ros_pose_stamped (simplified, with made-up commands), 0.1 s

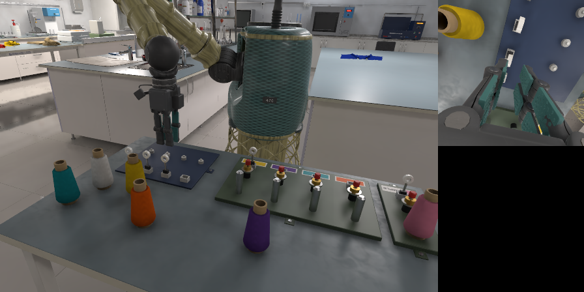R 669 -305 138, 0 1 -100, -98 20 0, 22. Camera 1363 -63 455, -90 -12 -43, -14 99 3
pose: {position: {x: 0.6690, y: -0.3045, z: 0.1376}, orientation: {x: -0.631, y: 0.776, z: 0.002, w: 0.002}}
gripper: {position: 0.0216}

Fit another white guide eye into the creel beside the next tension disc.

pose: {position: {x: 0.6733, y: -0.3150, z: 0.1198}, orientation: {x: -0.631, y: 0.776, z: -0.002, w: 0.001}}
